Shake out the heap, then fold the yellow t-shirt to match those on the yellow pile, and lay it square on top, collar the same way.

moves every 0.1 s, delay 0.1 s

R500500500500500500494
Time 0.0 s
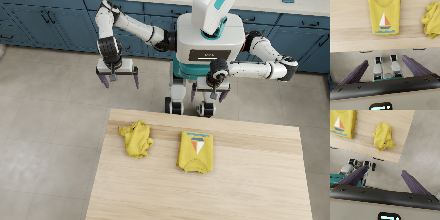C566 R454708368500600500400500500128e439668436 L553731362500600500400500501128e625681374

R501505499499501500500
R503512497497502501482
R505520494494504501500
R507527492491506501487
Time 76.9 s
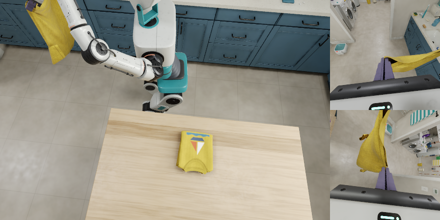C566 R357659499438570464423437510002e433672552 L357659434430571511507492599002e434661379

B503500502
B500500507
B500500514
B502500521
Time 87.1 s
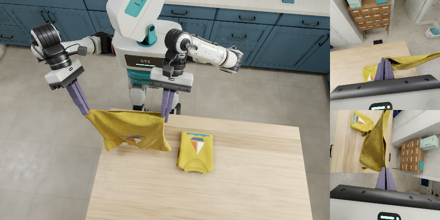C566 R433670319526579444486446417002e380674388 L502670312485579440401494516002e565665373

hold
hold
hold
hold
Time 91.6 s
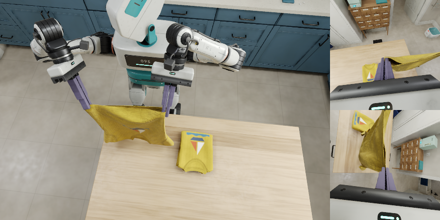C566 R434670324525578443486445418002e377674391 L502669317485579440402493516002e567665375

hold
hold
hold
hold
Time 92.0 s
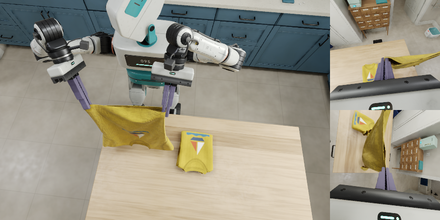C566 R434670324525578443486445418002e377674391 L502669317485579440402493516002e567665375

hold
hold
hold
hold
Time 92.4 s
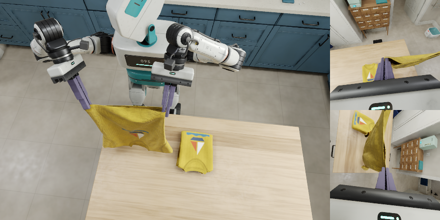C566 R434670324525578443486445418002e377674391 L502669317485579440402493516002e567665375

hold
hold
hold
hold
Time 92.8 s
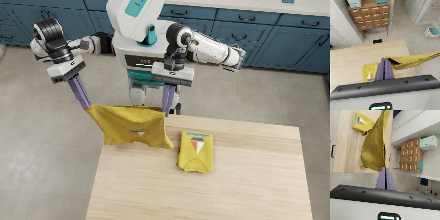C566 R434669324525578443486445418002e377674391 L502669317485579440402493516002e567665375

hold
hold
hold
hold
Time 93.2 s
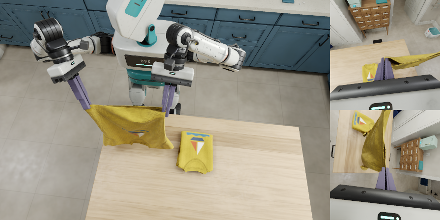C566 R434670324525578443486445418002e377674391 L502669317485579440402493516002e567665375

hold
hold
hold
hold
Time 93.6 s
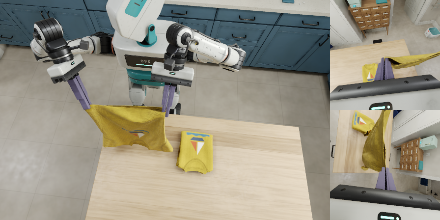C566 R434670324525578443486445418002e377674391 L502669317485579440402493516002e567665375

hold
hold
hold
hold
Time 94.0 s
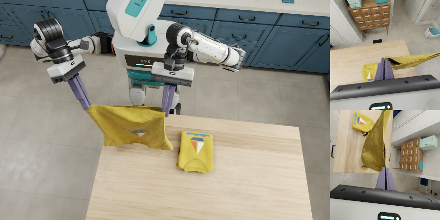C566 R434670324525578443486445418002e377674391 L502669317485579440402493516002e567665375

hold
hold
hold
hold
